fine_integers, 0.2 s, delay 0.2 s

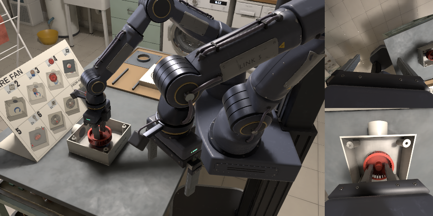R 521 51 59, 0 -1 -100, -25 -97 0, 34. L 251 424 321, 0 0 -100, 70 -71 0, 110. Base. Camera 249 834 805, 4 -79 -61, -100 -9 4
52093,5109,5880,31114,-3924,73,3385,25055,42419,32120,29066,11877,55,11000,0,0,0

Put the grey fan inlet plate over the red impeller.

51618,1043,11259,31107,-3923,84,7385,25018,42413,32119,29079,11883,70,11000,23,10,2
